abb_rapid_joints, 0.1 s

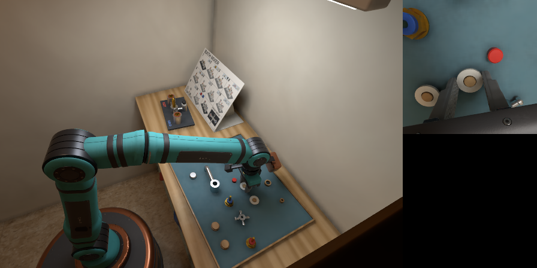R joints 30 11 97 0 72 -4, 660 -346 27, 0 0 -100, 43 90 0, 36. Camera 214 -563 825, 46 51 -73, 74 -67 0
MoveAbsJ [29.9,10.9,96.9,0.0,72.4,-4.5], vmax, fine, tool0;
g_MoveTo 36.4;

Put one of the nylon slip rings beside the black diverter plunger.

MoveAbsJ [29.8,10.8,96.3,0.0,73.1,-4.5], vmax, fine, tool0;
g_MoveTo 26.4;
